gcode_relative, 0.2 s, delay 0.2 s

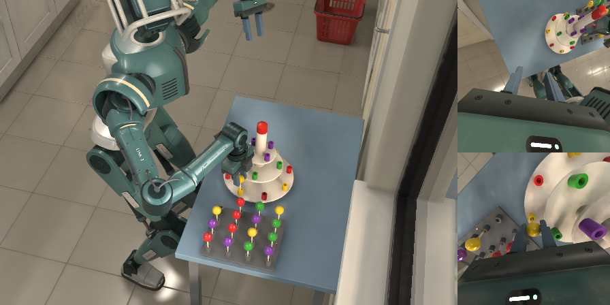R 404 -147 96, 8 9 -99, 26 96 11, 26. L 294 259 353, 31 -29 -91, -42 -90 15, 44. Base. Camera 821 -1385 1577, -24 65 -72, 93 36 2

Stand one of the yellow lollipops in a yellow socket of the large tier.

T1 G91 G1 X0.1 Y0.1 Z-0.6 A0.0 B0.0 C0.0 S36.8
